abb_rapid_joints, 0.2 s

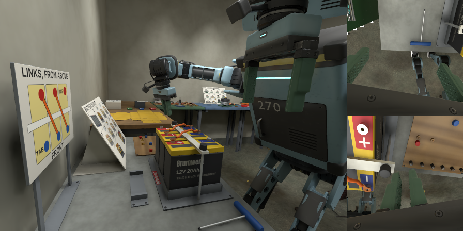R joints 131 58 -103 107 105 -99 33, 436 -327 221, -26 -7 -96, 26 -97 0, 14. L joints 139 40 -93 105 109 -96 46, 470 176 334, -1 0 -100, -34 -94 0, 110. Torso joints 395. Base. Camera 751 364 352, -44 -88 -19, -90 44 5
T_ROB_R: MoveAbsJ [131.1,58.4,-103.3,107.3,104.5,-99.1,33.3], vmax, fine, tool0;
T_ROB_R: g_MoveTo 13.6;
T_ROB_L: MoveAbsJ [139.2,40.0,-92.8,105.3,109.2,-96.4,45.9], vmax, fine, tool0;
T_ROB_L: g_MoveTo 109.5;
Set_torso [394.5];
Set_base [0.0,0.0,0.0];

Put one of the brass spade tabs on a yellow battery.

T_ROB_R: MoveAbsJ [129.2,63.9,-103.4,105.2,100.0,-97.4,29.3], vmax, fine, tool0;
Set_base [0.1,0.0,0.0];
